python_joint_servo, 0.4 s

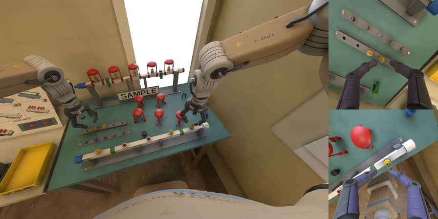R joints 119 17 -127 108 -56 17 -65, 377 -185 149, 0 0 -100, -48 -88 0, 29, tips 0 -23 145, 0 23 146. L joints 98 29 -114 67 -74 15 79, 477 329 102, -1 0 -100, -65 76 0, 29, tips 0 23 146, 0 -22 146. Torso joints 540. Base. Camera 98 -11 586, 65 -10 -75, -15 -99 0
right.servo_j([2.070, 0.300, -2.211, 1.881, -0.980, 0.299, -1.126])
right.gripper.move(0.029)
right.move_thumb(0.000, -0.023, 0.145)
right.move_index(0.000, 0.023, 0.146)
left.servo_j([1.716, 0.510, -1.998, 1.165, -1.283, 0.254, 1.378])
left.gripper.move(0.029)
left.move_thumb(0.000, 0.023, 0.146)
left.move_index(0.000, -0.022, 0.146)
torso.move(0.540)
base.move(0.000, 0.000, 0.000)

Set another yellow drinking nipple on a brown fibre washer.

right.servo_j([1.981, 0.355, -2.194, 1.865, -1.017, 0.221, -1.769])
right.move_index(0.000, 0.022, 0.146)
left.servo_j([1.638, 0.438, -2.016, 0.940, -1.243, 0.287, 1.700])
torso.move(0.541)
